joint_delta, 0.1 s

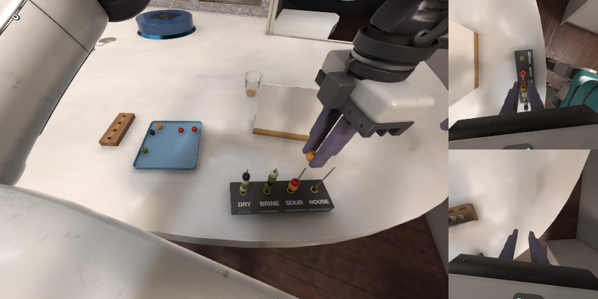R joints -66 147 60 42 115 -94 -162, 599 -395 177, 0 0 -100, -24 -97 0, 30. L joints 117 0 -95 84 -63 89 17, 387 -73 187, 0 0 -100, -91 -42 0, 23. Torso joints 400. Base. Head 20 51. Camera 142 26 444, 60 22 -77, 34 -94 0

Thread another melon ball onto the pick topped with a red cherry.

R500500500499500500500500 L495500496505496494502495 B500500500
